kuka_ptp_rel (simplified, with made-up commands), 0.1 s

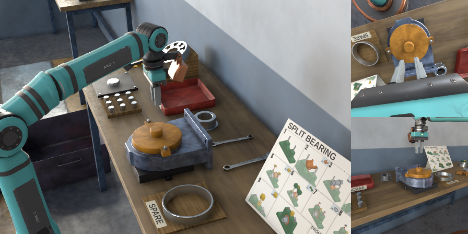R joints -9 -11 96 0 96 25, 527 76 256, 0 0 -100, 26 96 0, 26. Camera -221 -1222 1054, 46 73 -50, 83 -56 -5

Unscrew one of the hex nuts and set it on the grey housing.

PTP_REL {A1 0.34, A2 -0.22, A3 0.56, A4 0.00, A5 -0.31, A6 4.16}
